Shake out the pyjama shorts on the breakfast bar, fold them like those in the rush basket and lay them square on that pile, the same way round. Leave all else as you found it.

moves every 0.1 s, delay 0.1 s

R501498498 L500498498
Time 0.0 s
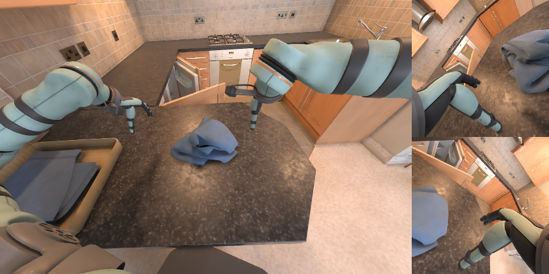C546 R535568337500600500533500594081t513490603i518589604m503590605e590518274 L440575344500600500467500406080t513510603i518411604m503411605e376556281 E520538

E510501
E534503
R500499499 E567507
E598510
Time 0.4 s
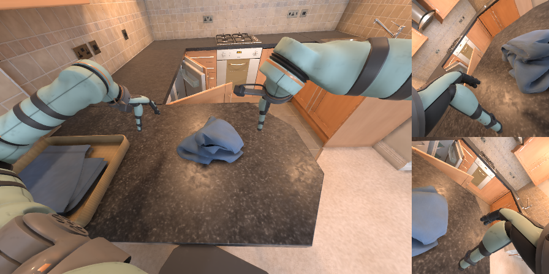C546 R547567332500600500544500590081t513490603i518589604m503590605e595518263 L455575351500600500456500410080t513510603i518411604m503411605e383556296 E527539

E618512
E623512
E611511
E584508
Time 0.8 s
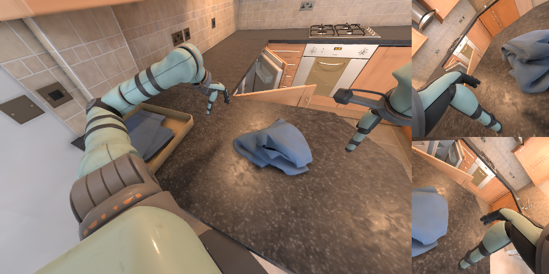C546 R592567297500600500583500556081t513490603i518589604m503590605e599518213 L520575358500600500418500443080t513510603i518411604m503411605e430556345 E556542

hold
hold
hold
hold
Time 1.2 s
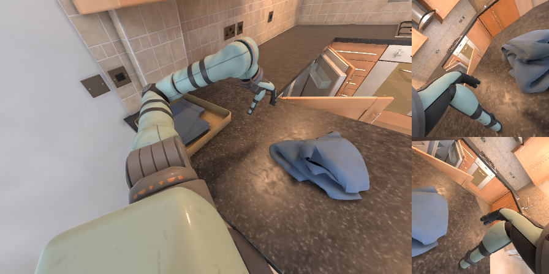C546 R601568281500600500591500542081t513490603i518589604m503590605e594518197 L541575353500600500409500458080t513510603i518411604m503411605e451556356 E566543

hold
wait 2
B500500502
B500500512
B500500528
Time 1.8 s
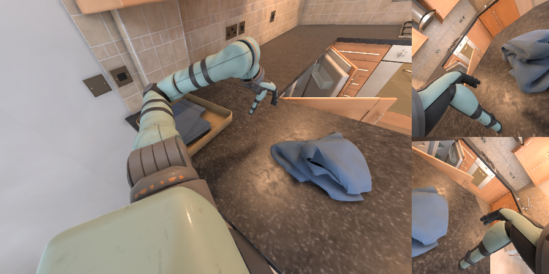C546 R601568281500600500591500542081t513490603i518589604m503590605e594518197 L541575353500600500409500458080t513510603i518411604m503411605e451556356 E566543

B500500543
B500500555
B500500563
B500500566
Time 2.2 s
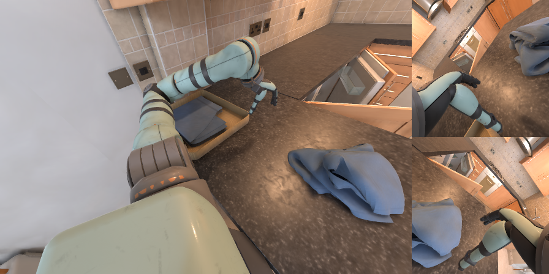C546 R601568281500600500591501542081t513490603i518589604m503590605e593518194 L541575353500600500409500458080t513510603i518411604m503411605e454556357 E566543

L500498498 B500500563
B500500556
B500500544
B500500529
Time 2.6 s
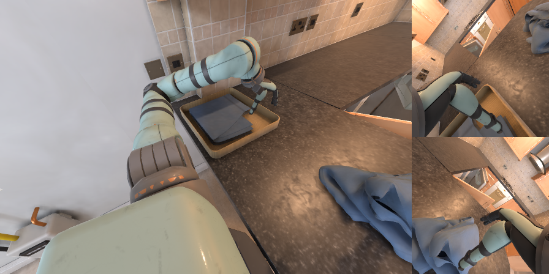C546 R602567281500600499591500542081t513490603i518589604m503590605e595518197 L541575353500600500409500458080t513510603i518411604m503411605e451556356 E566543

B500500512
hold
hold
B500500500 E493500
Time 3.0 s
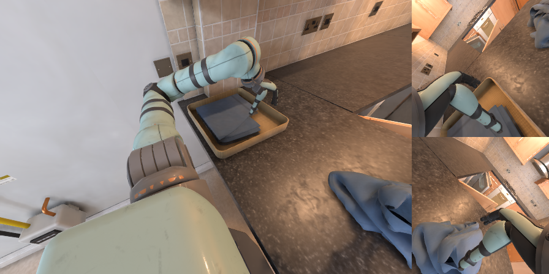C546 R602568281500600500591501542081t513490603i518589604m503590605e594518197 L541575353500600500409500458080t513510603i518411604m503411605e451556356 E566543

E473498
E442496
E409494
E381493
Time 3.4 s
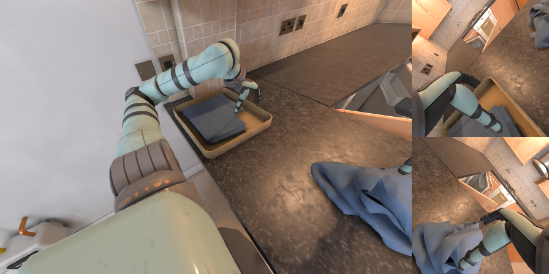C547 R589567300500600500580500559081t513490603i518589604m503590605e599518217 L515575359500600500420500440080t513510603i518411604m503411605e426556343 E554542

E363492
E357492
E362492
E379493
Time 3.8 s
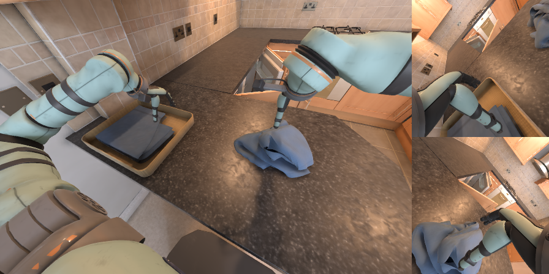C548 R534567338500600499532500595081t513490603i518589604m503590605e589518275 L440574344500600500468500405080t513510603i518411604m503411605e376555280 E519540

E407494
E442496
hold
hold
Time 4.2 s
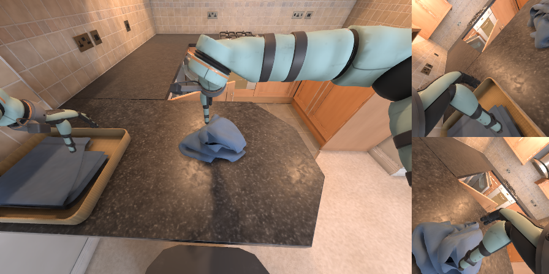C547 R498567342500600500501500600081t513490603i518589604m503590605e571518300 L407575319500600500499500400080t513510603i518411604m503411605e366556238 E501539

hold
hold
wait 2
R507506491
R514515482
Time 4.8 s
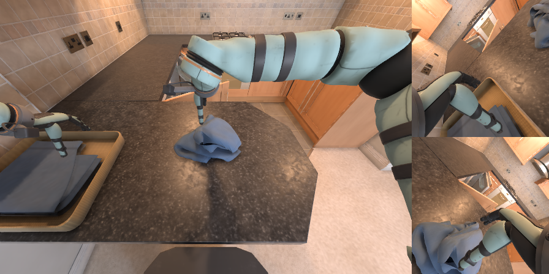C547 R496567342500600500500500600081t513490603i518589604m503590605e570518301 L405575317500600500500500400080t513510603i518411604m503411605e366556236 E500539

R520521475
R523525471
R524527470500500500500
R524527470
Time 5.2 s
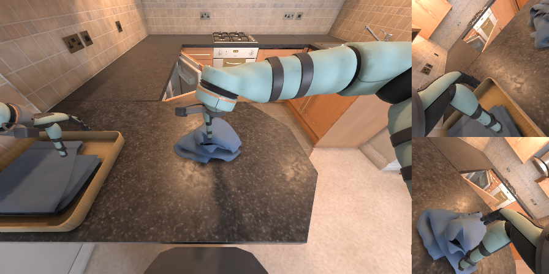C547 R505578331500600500499500600081t513490603i518589604m503590605e581522300 L406575317500600500500500400080t513510603i518411604m503411605e366556237 E500539

R520523473
R516517479
R509509489
R503502496
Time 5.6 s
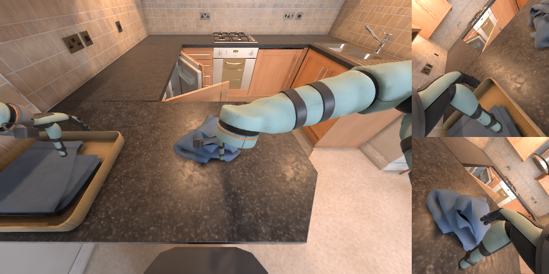C547 R513588321500600501500499600081t513490603i518589604m503590605e586524299 L405575318500600500500500400080t513510603i518411604m503411605e366556237 E500539

hold
hold
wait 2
R502498498
hold
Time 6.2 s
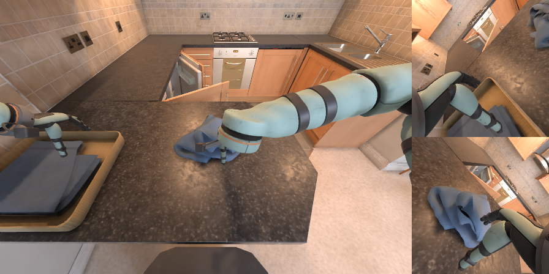C547 R513588321500600500500500600081t513490603i518589604m503590605e586524299 L405575318500600500500500400080t513510603i518411604m503411605e366556237 E500539

hold
R501498499
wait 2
L508498508500504500500
L515498517500508500500
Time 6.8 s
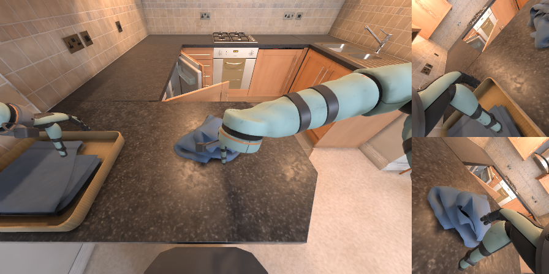C547 R513588321500600500500500600081t513490603i518589604m503590605e586524299 L407575319500600500498500400080t513510603i518411604m503411605e366555238 E500539

L518497521501509500500
L520497522501510500500e507504531
L521497524500512500500
L523498526501513500500
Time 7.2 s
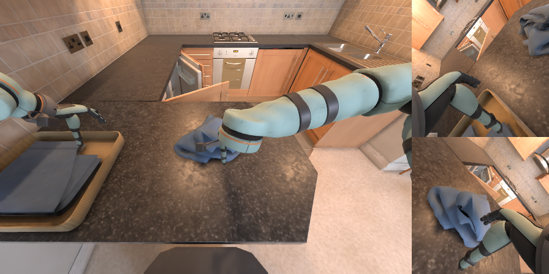C547 R513588321500600500500500600081t513490603i518589604m503590605e586524299 L415574329500600499482499402080t513510603i518411604m503411605e368555251 E500539

L527498528501514500500
L530497530501515500500
L532497531501516500500
L533498532501517500500
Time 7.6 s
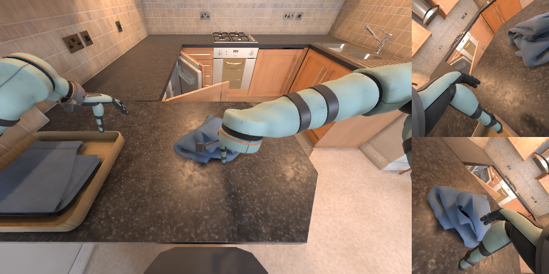C547 R513588321500600500500500600081t513490603i518589604m503590605e586524299 L427574343500600499461499408080t513510603i518411604m503411605e377561269 E500539

L535499532501517500500e533516542
L536501531501518500500
L536503529501518500500
L535504527501517499500
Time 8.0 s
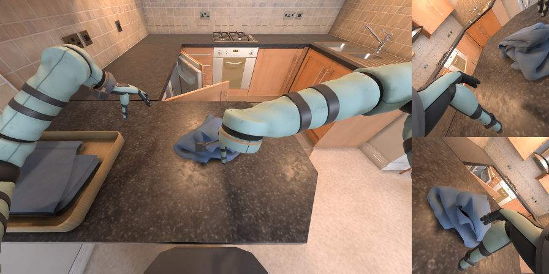C547 R513587320500600500500500600081t513490603i518589604m503590605e586524299 L442575357499600500437499422080t513510603i518411604m503411605e391565286 E500539

L533506525501516499500
L531508523501515500500
L529509521501514500500
L527509518501513500500
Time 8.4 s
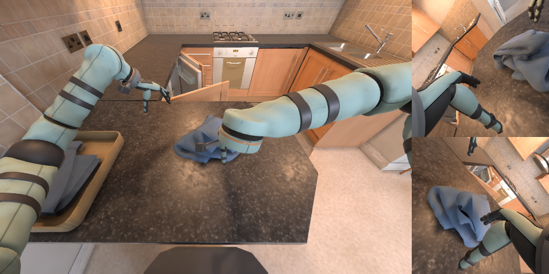C547 R513587320500600500500500600081t513490603i518589604m503590605e586524299 L455579368500600500421500439080t513510603i518411604m503411605e407566297 E500539

L524508516501512500500
L522508514500510500500
L520507512500509500500
L517506509501508500500
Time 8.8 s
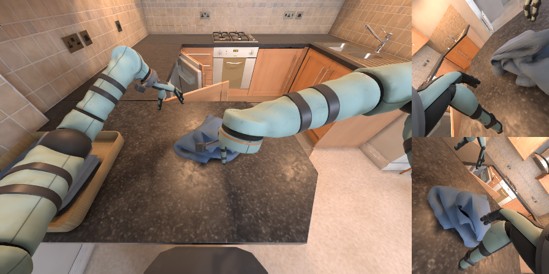C547 R513587320500600500500500600081t513490603i518589604m503590605e586524299 L465583375500600499411499453080t513510603i518411604m503411605e420564303 E500539

L511503504501505500500
hold
hold
hold
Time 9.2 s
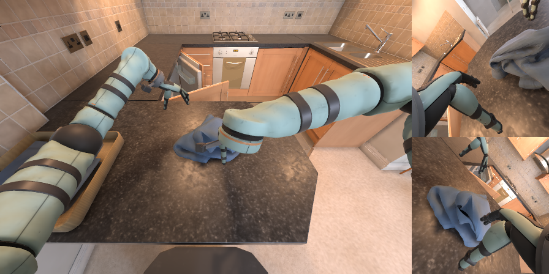C547 R513587320500600500500500600081t513490603i518589604m503590605e585524299 L468584377500600500409500458080t513510603i518411604m503411605e423563304 E500539

hold
L500498499
L502498498500498500500t500495501i500505501m500506500
L505499497500496500500t500489501i500511501m500511500
L507500496500494500500t500489501i500512501m500512500
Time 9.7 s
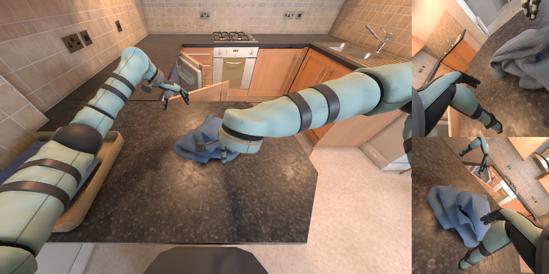C547 R513587320500600500500500600081t513490603i518589604m503590605e586524299 L468584376500600500410500456080t513508604i518414605m503413605e423563303 E500539

L508500495500492500500t500488500i500512500m500512500
L508501494500491499500t500489500i500511500m500512500
L509503493501491499500t500489500i500510500m500511500
L510505492500490500500t500490500i500505500m500503500
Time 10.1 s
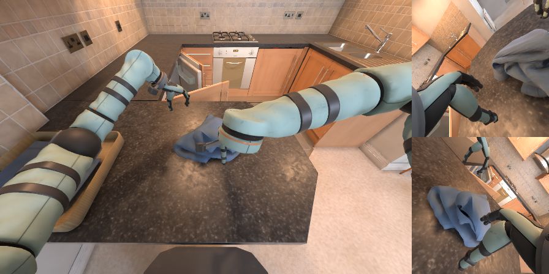C547 R513587320500600500500500600081t513490603i518589604m503590605e586524299 L472585375500600500416500445052t513494605i518429606m504429605e421567302 E500539

L510507491500489500500t500499500i500501500m500501500
L511508491500488500500t500499500i500502500m500501500
L511510490500487500500t501486498i500512498m500507499
L510511489500487500500t500499500i500502500m500502500
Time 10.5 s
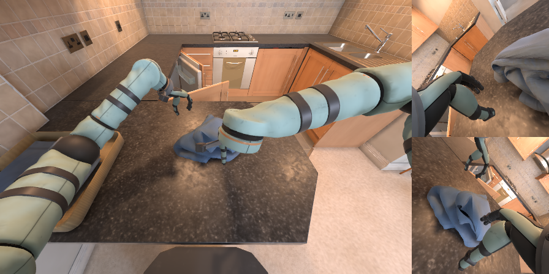C547 R513587320500600500500500600081t513490603i518589604m503590605e586524299 L477589372500600500428500431043t513489605i518433606m504432605e419571301 E500539

L510512488500487499500t500492499i500504499m500504499
L510513488500487499500t499506500i500495500m500499500
L509515489500488500500i500497500
L508516489500489500500e504514496
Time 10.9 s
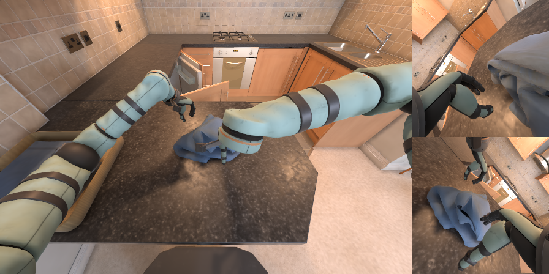C547 R513587320500600500500500600081t513490603i518589604m503590605e586524299 L481595367500600500443500418034t513483604i518437605m504435605e418576299 E500539

L507517488500490500500
L505516489500492500500
L503515490500493500500
L501514491500495500500
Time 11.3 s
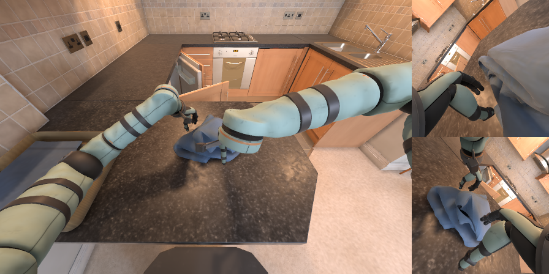C547 R513588320500600500500500600081t513490603i518589604m503590605e585524299 L484603363500600500455500411040t512487604i518435605m504435605e418582296 E500539

L499512491
L498508493
L499503497
hold
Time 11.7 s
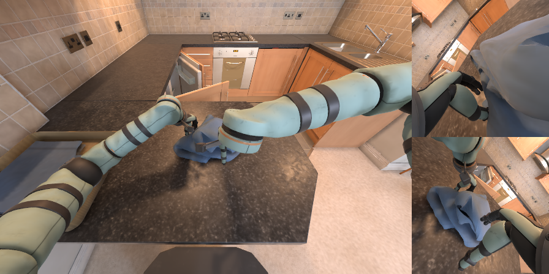C547 R513588320500600500500500600081t513490603i518589604m503590605e586524299 L483608360500600501458501409040t512487604i518435605m504435605e417584295 E500539

hold
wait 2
L500498498
L500497498
L500497498
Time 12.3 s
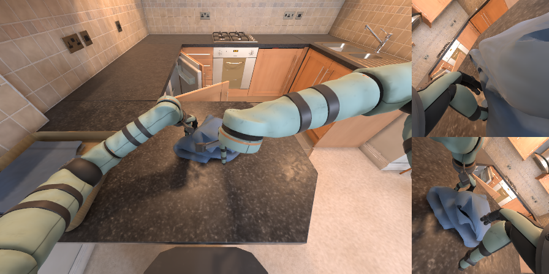C547 R513588320500600500500500600081t513490603i518589604m503590605e586524299 L483608360500600500458500409040t512487604i518435605m504435605e417584295 E500539

L500497498
hold
hold
hold
Le495487504
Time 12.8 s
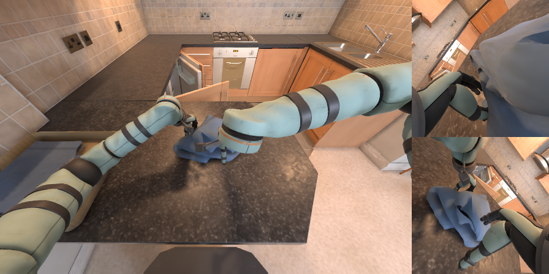C547 R513588320500600500500500600081t513490603i518589604m503590605e586524299 L483608360500600500458500409040t512487604i518435605m504435605e417584295 E500539

Le488472508
L500498499e487465509
Le490465508
Le493465507
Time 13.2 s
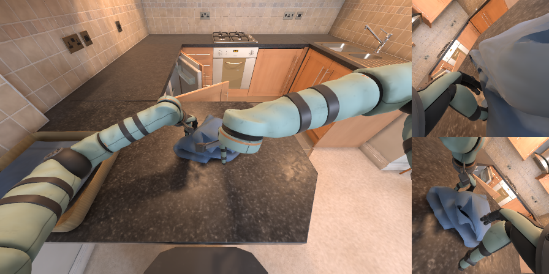C547 R513588320500600500500500600081t513490603i518589604m503590605e586524299 L483608360500600501458500409040t512487604i518435605m504435605e411570298 E500539

Le496468506
hold
hold
hold
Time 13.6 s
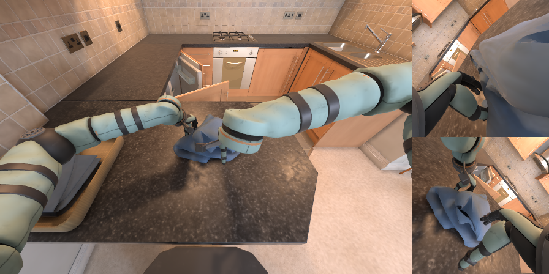C547 R513587320500600500500500600081t513490603i518589604m503590605e586524299 L483608360500600500458500409040t512487604i518435605m504435605e410562299 E500539

hold
L500499499
L500501499
L500502498
L500502498
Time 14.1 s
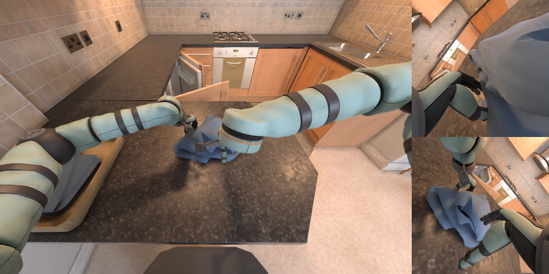C547 R513587320500600500500500600081t513490603i518589604m503590605e586524299 L483609360500600500458500409040t512487604i518435605m504435605e410562299 E500539

L500502499
L500502499
L500501499
L500501499
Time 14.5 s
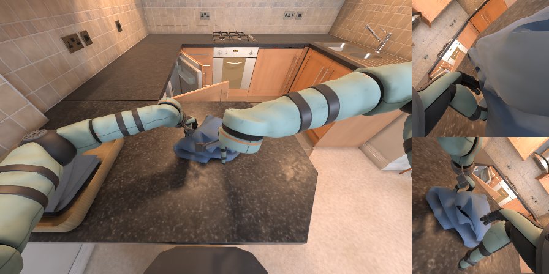C547 R513587320500600500500500600081t513490603i518589604m503590605e586524299 L483610360500600500458500409040t512487604i518435605m504435605e410563299 E500539

L500502499t501500500
L500502499t501500501
L500502499
L500503499
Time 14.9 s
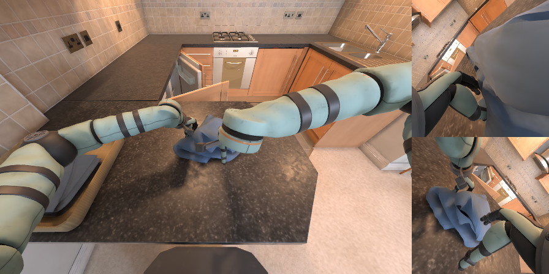C547 R513587320500600500500500600081t513490603i518589604m503590605e586524299 L483611360500600500458500409040t512487605i518435605m504435605e410564299 E500539

L500499499
hold
hold
hold
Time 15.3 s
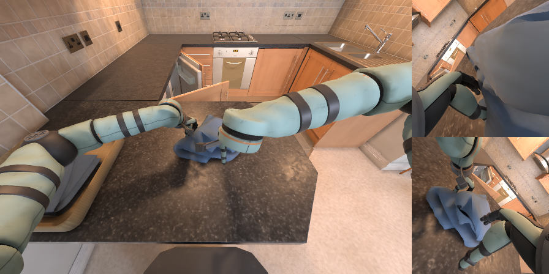C547 R513587320500600500500500600081t513490603i518589604m503590605e586524299 L483611360500600500458500409040t513487605i518435605m504435605e410564299 E500539

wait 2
Lt501497499i500501500m500501500
Lt500496499
Lt501487497i500508499m500504499
Lt500498500i500502500m500503500
Lt501490498i500507499m500504499
L500499499t500504501i500498501m500500501
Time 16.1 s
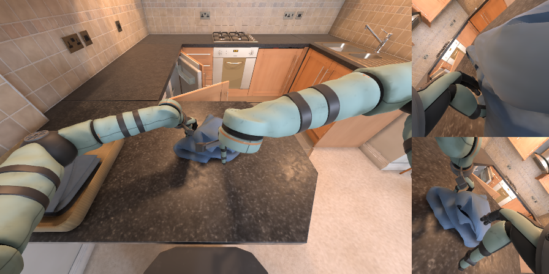C547 R513587320500600500500500600081t513490603i518589604m503590605e586524299 L483611360500600500458500409028t513480603i518440605m504437604e410564299 E500539

L500500499t500503501i500500501m500500501
Lt500501501i500500501
Lt501487497i500510498m500505499
Lt502474491i499518494m500510497
L500501499t500502501i500501500m500501500
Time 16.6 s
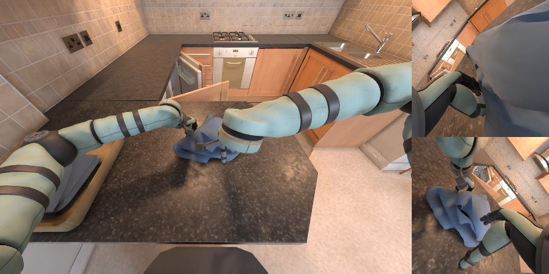C547 R513587320500600500500500600081t513490603i518589604m503590605e586524299 L483611360500600500458500409013t513470602i518448604m504442604e410564299 E500539

L500500499t500499500i500502500m500502500
Lt500497500i500504499m500502500
L500500498t500497500i500506499m500503500
Lt500500501i500502500
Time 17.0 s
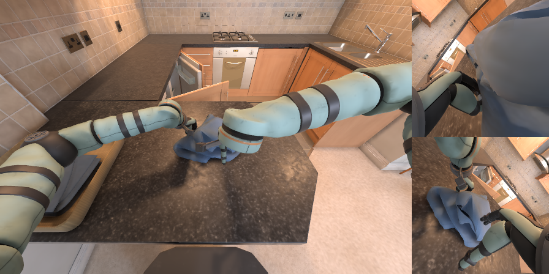C547 R513587320500600500500500600081t513490603i518589604m503590605e586524299 L483612360500600500458500409007t513467602i517451603m504445604e410564299 E500539

L500500499t500503502i500500501
hold
Lt500504501i500499500
Lt500506502i500498501m500500501
Lt500504502i500499501m500499501
Lt501497500i500505499m500502500
Lt501489496i500511496m500505498
Lt502486494i500512495m500507497
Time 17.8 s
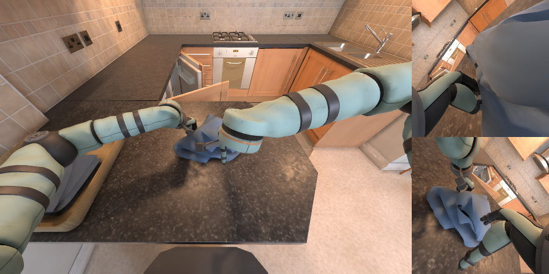C547 R513587320500600500500500600081t513490603i518589604m503590605e586524299 L483612360500600500458500409007t513467603i518450605m504445605e410564299 E500539

Lt503477488i499517492m500509496
Lt504473485i498519491m500510496
Lt504474484i498519490
Lt505474484i498520490m501508496
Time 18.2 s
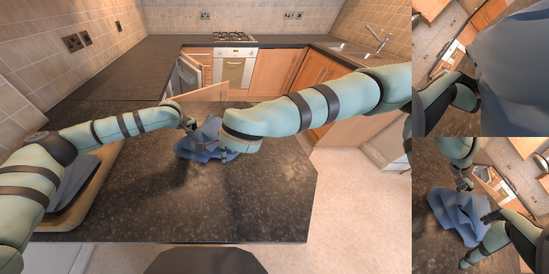C547 R513587321500600500500500600081t513490603i518589604m503590605e586524299 L483612360500600500458500409000t512462601i519453604m503451603e410564299 E500539

Lm501508497
Lt506475485i498521490
Li499521489
Lt506474484i499522489m500509496
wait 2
R508496500500498500500 L497493503i499522488
R516493500500496500500 L494485506
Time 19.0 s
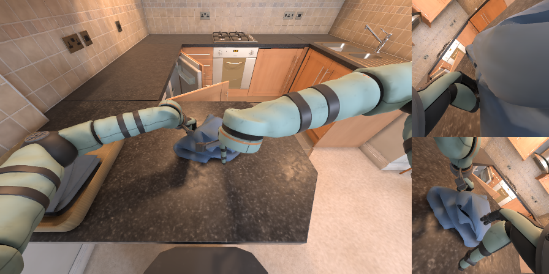C547 R514587321500600500499500600081t513490603i518589604m503590605e587524298 L483611360500600500458500409000t511462601i517453604m503452603e410564299 E500539

R519491500500494500500 L494480506
R519491500500494500500 L495479505
R518491500500494500500 L494478505
R517491501501494500500 L493476505
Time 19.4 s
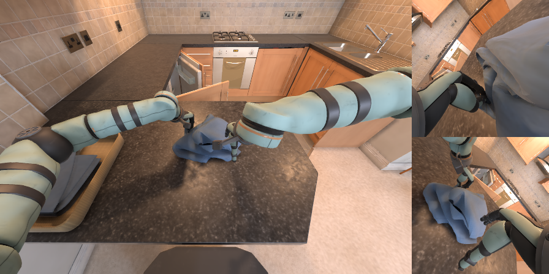C547 R522584321500600500491500600081t513490603i518589604m503590605e598523292 L480604363500600500458500409000t511461601i518453604m503452603e409559299 E500539

R516492501501494500500 L493475504
R515492502502495500500 L493473503502499500500
R514491503503495501500 L492470502503498499500
R514491503504495501500 L490468501504498498500
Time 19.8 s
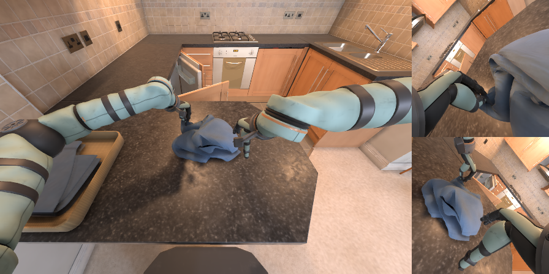C547 R529581322499600502482498598081t513490603i518589604m503590605e607523285 L477593365500600502459502409000t511461601i518453604m503452603e407553299 E500539

R515491504504494501500 L490466501504498498500
R515491505504494501500 L490464501504498498500t506473484
R514491506505494501500 L490463501504497499500
R513490507505494501500 L491462500504497499500m501509496
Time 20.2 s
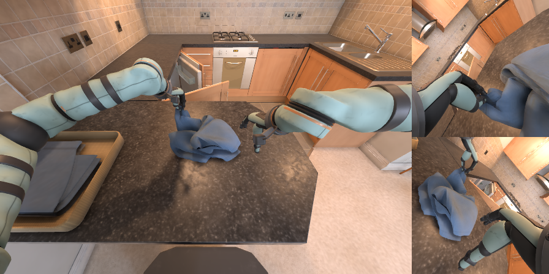C547 R535577325497600508473491596081t513490603i518589604m503590605e615524277 L473578366503600508462509408000t511461601i518453605m503452603e403547297 E500539

R512491507505493501500 L493460500504498498500t506473483i498523488
R511491506505493501500t500502501i500498501m500497500 L495459499505498498500m501510496
R510491506505493502500t500508501i500492501m500492500 L497460498507498497500
R509492506505493503500t500511501i500489501m500488500 L498460497509498497500
